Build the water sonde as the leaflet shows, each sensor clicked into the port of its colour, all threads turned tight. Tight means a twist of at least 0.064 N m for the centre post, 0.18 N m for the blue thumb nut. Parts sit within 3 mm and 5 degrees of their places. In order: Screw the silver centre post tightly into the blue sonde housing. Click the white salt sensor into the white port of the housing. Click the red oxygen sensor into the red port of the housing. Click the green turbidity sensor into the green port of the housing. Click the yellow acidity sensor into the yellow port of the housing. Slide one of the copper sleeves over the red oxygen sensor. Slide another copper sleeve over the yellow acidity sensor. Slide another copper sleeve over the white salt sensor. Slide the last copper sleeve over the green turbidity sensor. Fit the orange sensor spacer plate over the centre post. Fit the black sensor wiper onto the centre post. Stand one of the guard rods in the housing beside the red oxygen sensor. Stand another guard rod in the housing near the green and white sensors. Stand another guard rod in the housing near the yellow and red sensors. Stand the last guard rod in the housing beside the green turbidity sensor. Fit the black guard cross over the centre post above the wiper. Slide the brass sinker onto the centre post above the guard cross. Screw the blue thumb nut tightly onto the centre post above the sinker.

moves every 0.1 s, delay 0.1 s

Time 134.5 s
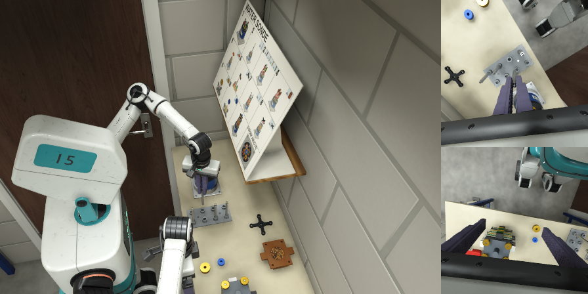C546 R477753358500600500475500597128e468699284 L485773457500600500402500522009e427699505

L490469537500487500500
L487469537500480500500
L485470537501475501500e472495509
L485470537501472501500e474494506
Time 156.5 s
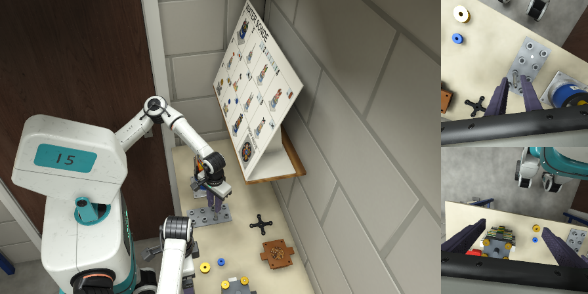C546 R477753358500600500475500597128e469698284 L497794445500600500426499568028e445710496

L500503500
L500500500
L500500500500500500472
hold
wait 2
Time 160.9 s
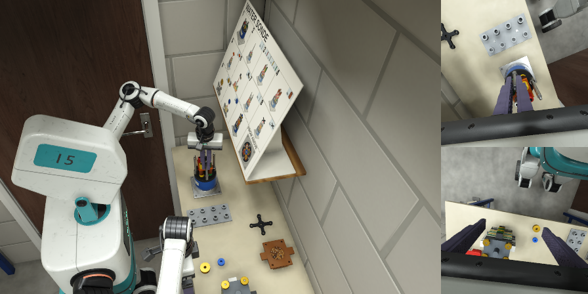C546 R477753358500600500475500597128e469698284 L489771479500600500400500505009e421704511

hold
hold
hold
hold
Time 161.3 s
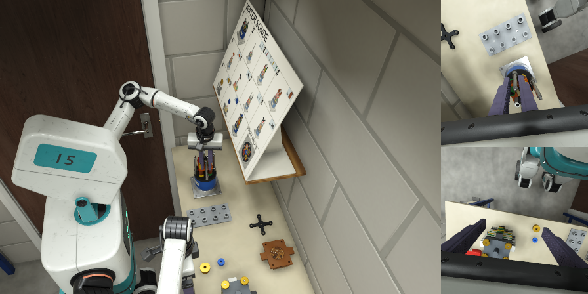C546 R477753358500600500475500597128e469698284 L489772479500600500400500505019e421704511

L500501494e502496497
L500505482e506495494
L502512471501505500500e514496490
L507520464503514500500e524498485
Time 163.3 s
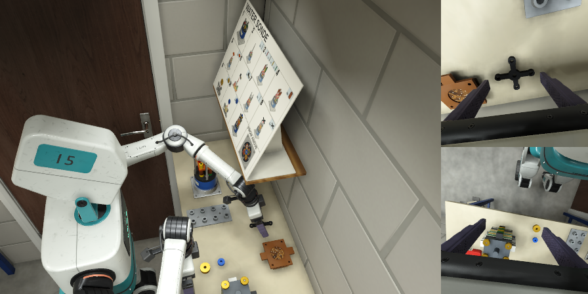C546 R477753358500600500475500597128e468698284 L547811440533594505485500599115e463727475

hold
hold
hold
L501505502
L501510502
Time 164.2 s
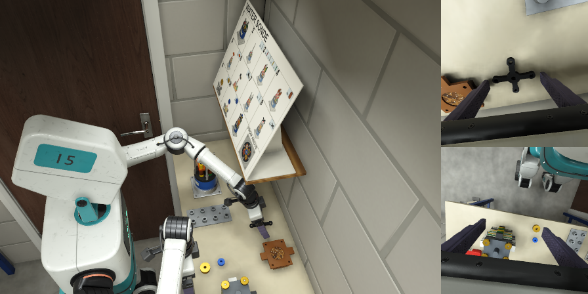C546 R477753358500600500475500597128e468698284 L547815441534594505485500599115e463729475

L500500500500500500460
L500500500500500500460
L500500500500500500460
hold
L500500500500500500460
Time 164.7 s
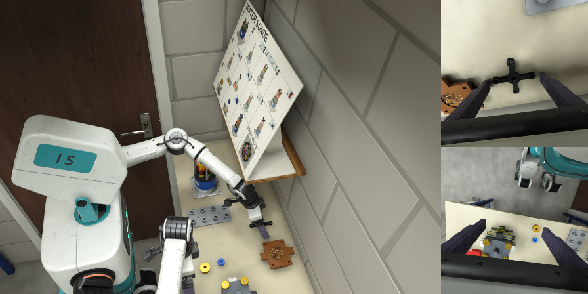C546 R477753358500600500475500597128e468698284 L547815441534594505485500599096e463729475

L500500500500500500460
L500500500500500500490
L500500500500500500490
L500500500500500500490
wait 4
L491491503
L481482508
L470477515
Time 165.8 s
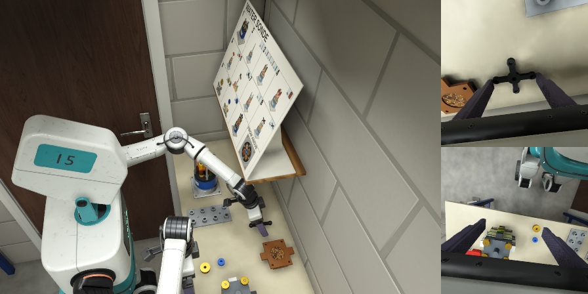C546 R477753358500600500475500597128e469698284 L545812442534594505485500599096e461725479

L461476520
L459473522500499501500
L460471523
L464468524500498501500e467477528
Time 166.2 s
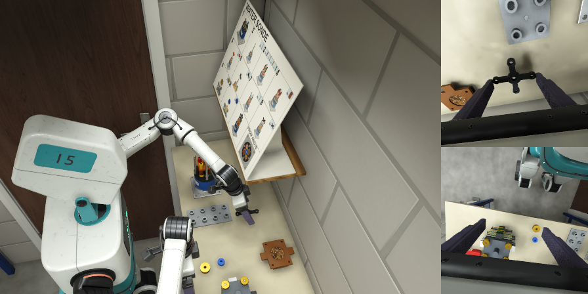C546 R477753358500600500475500597128e468699284 L528801450535594505484500599096e448714495

L468464524e467478524
L472460524
L477457525500499501500
L480457526500498501500
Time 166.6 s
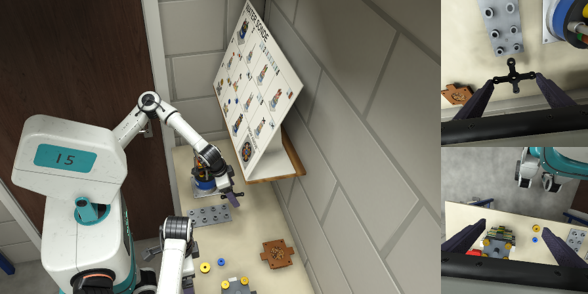C546 R477753358500600500475500597128e468698284 L515784461535594506482501598096e433707505

L482456527
L481457528501499501500
L479460529501498501500e470491510
L475465531
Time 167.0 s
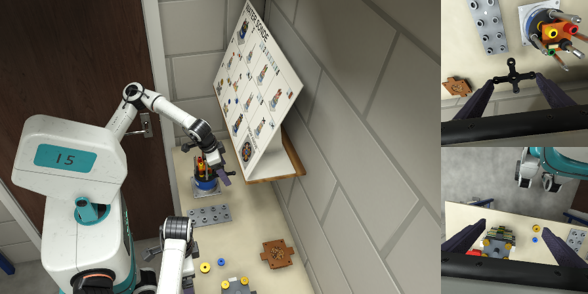C546 R477753358500600500475500597128e468699284 L506765473534594507481500598096e420703511

L471470533
L469479532500499500500
L471487528
L479496519
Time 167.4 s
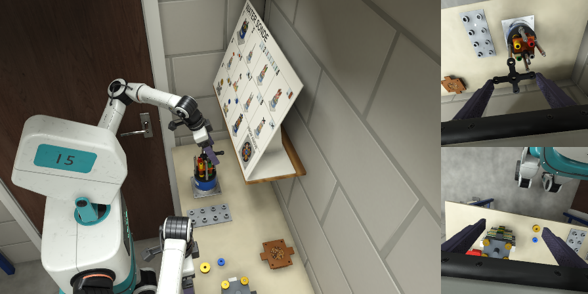C546 R477753358500600500475500597128e468699284 L494753487534594507479501598096e404707518

L488503511
hold
L499501501
hold
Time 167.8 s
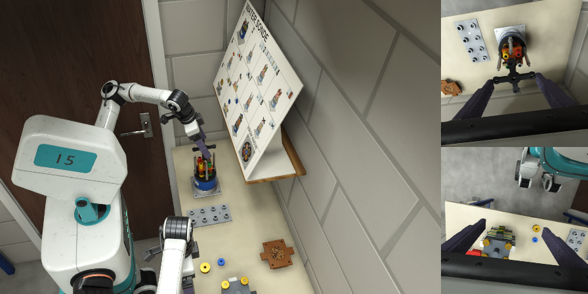C546 R477753358500600500475500597128e468699284 L489754491534594507479500598096e401709520

hold
L500503500
L500506501
L499509501
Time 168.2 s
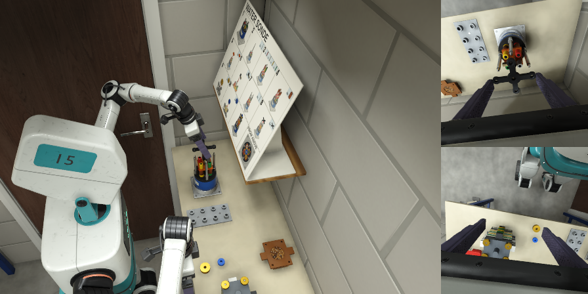C546 R477753358500600500475500597128e468699284 L489755491534594507479500598096e401710520

L500511500
L500508500
hold
hold
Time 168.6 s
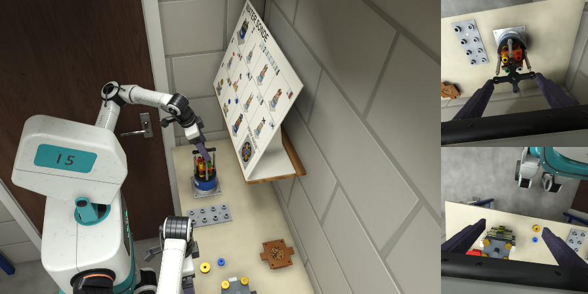C546 R477753358500600500475500597128e468699284 L489758491534594507479500598096e401711520

hold
L500505500e500498499
L500511500
L500512500500499500500
L500510500
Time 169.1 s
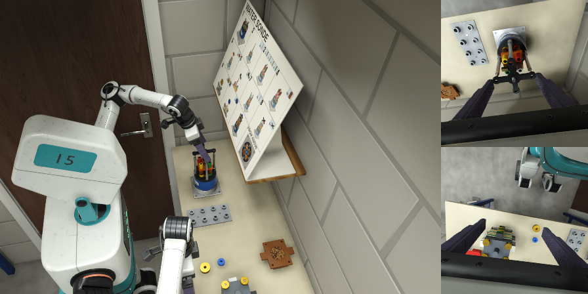C546 R477753358500600500475500597128e468698284 L489761491534594507478500598096e400712521

L500508500
L500507500
L500504500
hold
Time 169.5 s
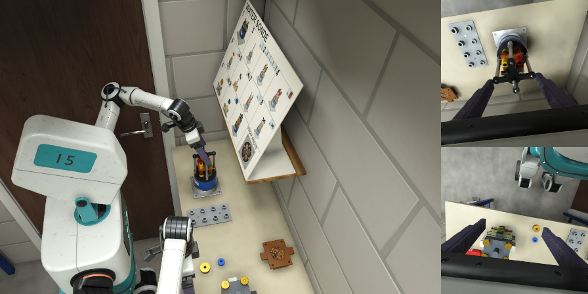C546 R477753358500600500475500597128e468698284 L489765491534594508478500597096e400713521

hold
L500500500500500500510
L500500500500500500509
hold
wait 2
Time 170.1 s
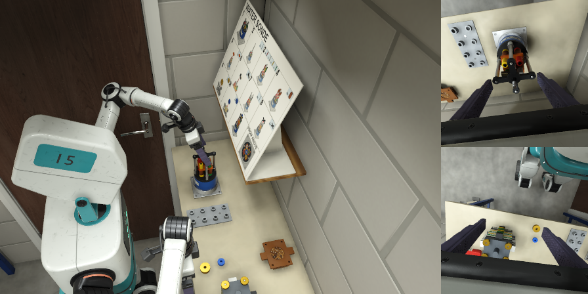C546 R477753358500600500475500597128e468698284 L489765491534594508478500597106e400713521

hold
L499495497
L496486492
L491482481
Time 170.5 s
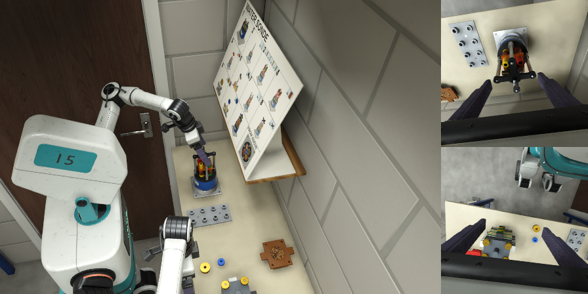C546 R477753358500600500475500597128e468698284 L488762490534594508478500597105e401711521

L486486467
L485495457500502501500e508483492
L488506453500504503500e514482490
L493514452499506504500e522484488
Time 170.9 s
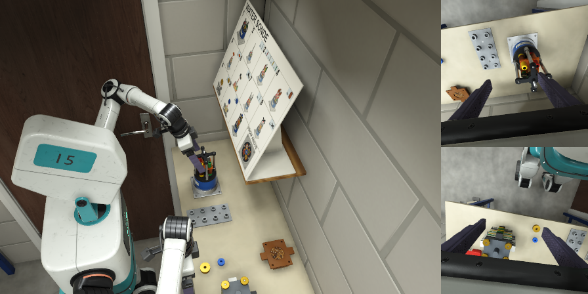C546 R477753358500600500475500597128e468698284 L482759472532594507481499598105e404705517

L497519452498507504500e528487486
L501523454498509505460e532488484
L503526455499510506460
L506526456499510506460
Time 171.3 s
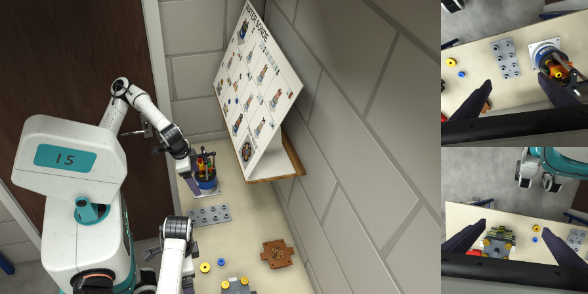C546 R477753358500600500475500597128e469698284 L482769452525597503493499600105e419699509

L507527457499511505500
L507528458499511505500
L508527459500511506467e539503470
L508527458500511506500e538505467
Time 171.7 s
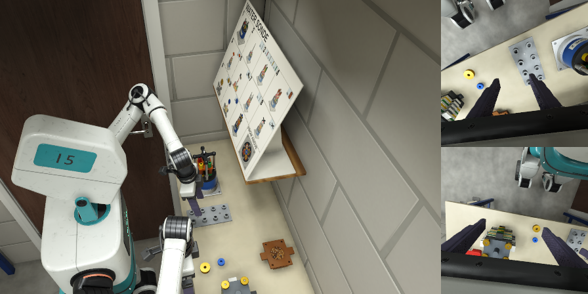C546 R477753358500600500475500597128e468698284 L485781433516599499510499600065e437699497

L507527458500511506500e537509466
L506526458500511505500e534512466
L505526457500510505500e532515462
L505526457501509505500
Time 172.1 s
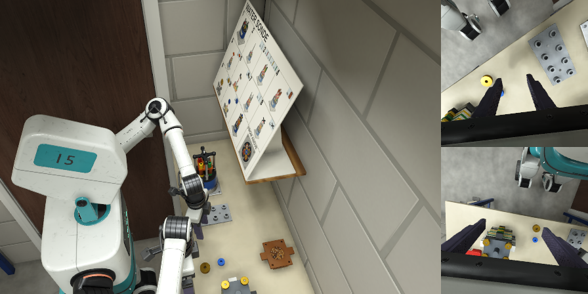C546 R477753358500600500475500597128e468698284 L487793414507600498526500597055e453705480

L505526458501509504500
L504526462501508503500
L503525467501506502500
L502521476500504501500
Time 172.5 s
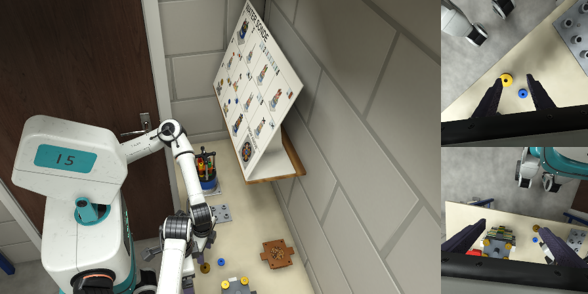C546 R477753358500600500475500597128e468699284 L489805397501600501537499593055e463714463

L501517487
L501511495
hold
hold
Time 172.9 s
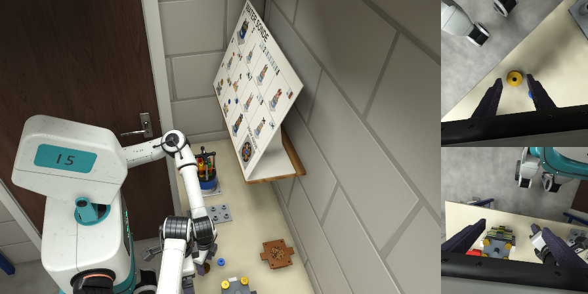C546 R477753358500600500475500597128e468699284 L489810393500600500538500592055e465717459

L500500500
hold
L500504500
L500510500
L500512500
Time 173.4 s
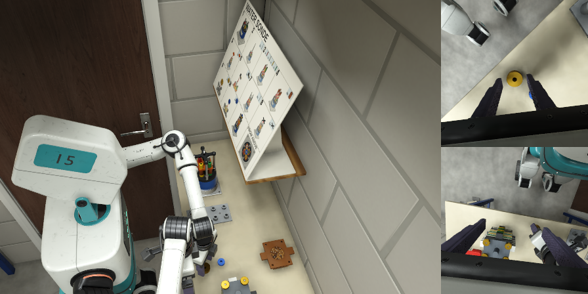C546 R477753358500600500475500597128e468699284 L489812393501600500538500592055e465718459

L500511500e501502497
L500507500
L501503500
hold
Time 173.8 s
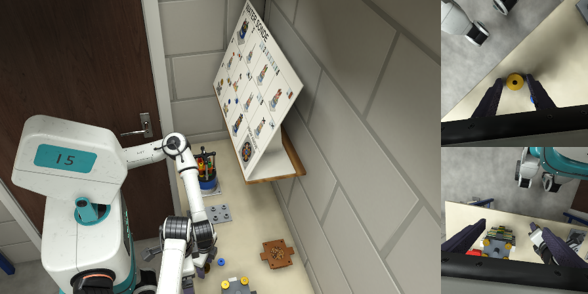C546 R477753358500600500475500597128e468699284 L489815393501600500538500592055e465719458

hold
L499499500500500501460
L499499500500500501460
L500500500500500500460
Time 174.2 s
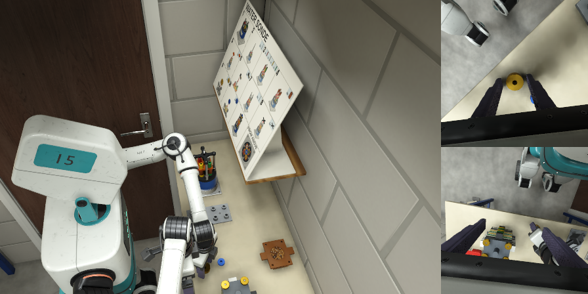C546 R477753358500600500475500597128e468699284 L489815393500600500538500592055e465719458

hold
L500500500500500500460
L500500500500500500490
L500494505500500500490
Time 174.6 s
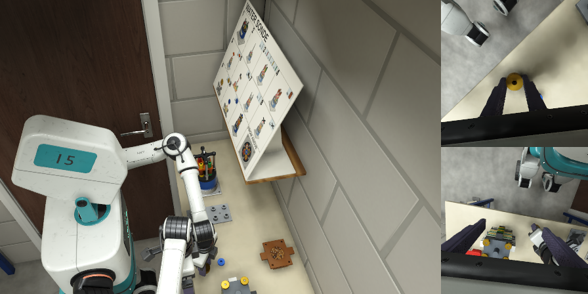C546 R477753358500600500475500597128e468699284 L489815393500600500538500592036e465719458

L500483512500500500490
L500473523
L499468535500499500500
L498468543500497500500
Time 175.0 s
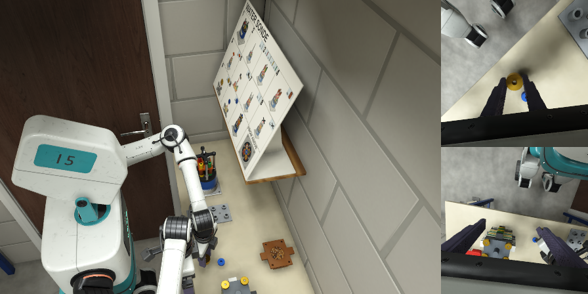C546 R477753358500600500475500597128e468699284 L489805403500600500538500593036e461713469

L498468545500493500500
L498469545501490501500e476482535
L499469545501488501500e474483532
L499470545501486501500e472486532
